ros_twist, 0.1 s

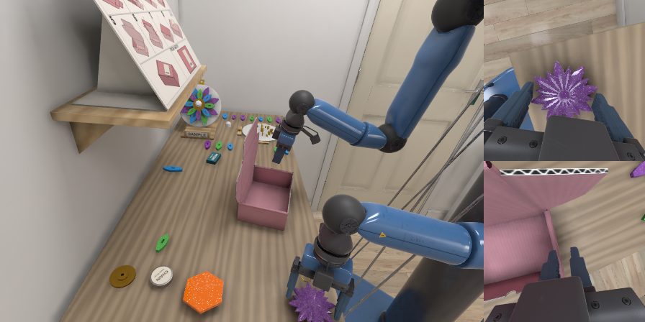R 462 -180 116, 19 -14 -97, -7 -99 12, 21. L 336 271 34, 4 19 -98, 97 -22 0, 93. Base. Camera 466 616 576, 13 -84 -53, -98 -20 7

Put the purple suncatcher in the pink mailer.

right_twist: {linear: {x: 0.000, y: 0.000, z: 0.000}, angular: {x: 0.00, y: 0.00, z: 0.00}}
right_gripper: {position: 0.021}
left_twist: {linear: {x: 0.000, y: 0.000, z: 0.007}, angular: {x: 0.00, y: 0.00, z: 0.00}}
left_gripper: {position: 0.085}
cmd_vel: {linear: {x: 0.000, y: 0.000}, angular: {z: 0.00}}
